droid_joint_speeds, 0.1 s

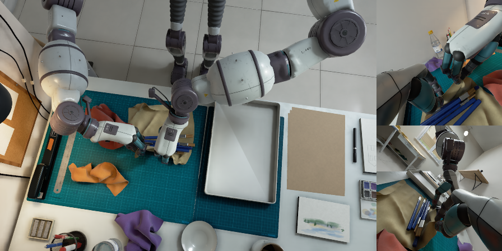R joints 49 30 -33 77 94 -66 -85, 741 -120 85, 23 34 -91, -4 94 34, 0, tips 22 51 152, 30 69 154, 6 67 153. L joints 78 30 -92 95 24 -58 83, 730 -32 68, 6 -14 -99, -99 7 -7, 0, tips 22 -50 151, 30 -67 154, 6 -67 153. Torso joints 529. Base. Camera 924 78 1038, -29 -3 -96, -14 99 1

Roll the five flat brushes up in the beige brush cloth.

[0.00, 0.00, 0.00, -0.01, 0.00, -0.01, 0.00, 1.00, 0.000, 0.000, 0.000, 0.000, 0.000, 0.000, 0.000, 0.000, 0.000, 0.00, -0.01, 0.00, -0.01, 0.00, 0.01, 0.00, 1.00, 0.000, 0.000, 0.000, 0.000, 0.000, 0.000, 0.000, 0.000, 0.000, 0.000, 0.000, 0.000, 0.00]
